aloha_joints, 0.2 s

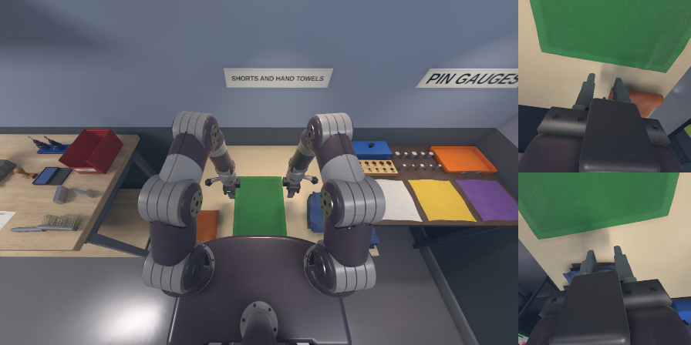R joints -6 38 31 98 0 14 -85, 413 -152 933, -1 0 -100, 100 1 -1, 35. L joints -9 39 27 102 1 11 -81, 406 131 932, 1 0 -100, -100 -1 -1, 35. Torso joints 835. Base. Head 0 56. Camera 14 0 1699, 56 0 -83, 0 -100 0
[-0.164, 0.683, 0.470, 1.786, 0.015, 0.195, -1.416, 0.38, -0.104, 0.655, 0.533, 1.715, 0.008, 0.247, -1.487, 0.37, 0.835, 0.000, 0.000, 0.000, 0.002, 0.979]

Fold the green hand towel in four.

[-0.153, 0.789, 0.399, 1.623, 0.004, 0.317, -1.415, 0.38, -0.100, 0.762, 0.463, 1.561, 0.002, 0.359, -1.483, 0.37, 0.835, 0.000, 0.000, 0.000, 0.001, 0.978]
